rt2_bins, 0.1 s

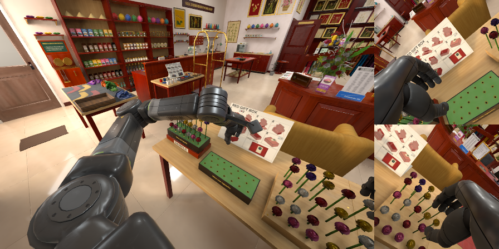R 431 -172 1187, 18 2 -98, 98 8 18, 37, tips 15 21 124, 21 72 125, 4 73 125, -13 73 122, -28 75 109. L 432 169 1188, 18 -1 -98, -98 9 -18, 36, tips 15 -21 125, 21 -72 126, 4 -73 125, -12 -73 122, -28 -75 110. Base. Head 42 35. Camera 50 55 1499, 61 55 -57, 67 -74 0

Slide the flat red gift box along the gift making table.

0 130 130 128 127 128 128 157 128 128 128 128 128 128 128 128 128 128 128 128 128 128 128 129 130 127 127 128 128 159 128 128 128 128 128 128 128 128 128 128 128 128 128 128 128 128 125 128 128 128
